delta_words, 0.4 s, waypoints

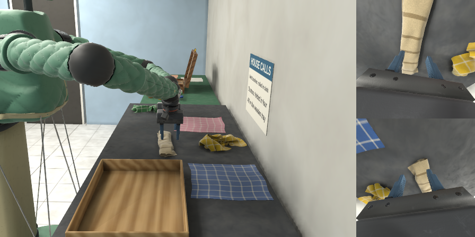R -26 484 1313, 0 99 13, -100 0 0, 56. L -37 498 1477, 0 99 -14, 100 0 0, 56. Base. Camera 1431, 1 29 96, 100 -2 0

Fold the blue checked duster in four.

R right 42 up 10 near 96 tipnear 3 close 9 L right 33 up 3 near 83 tipaway 3 close 9
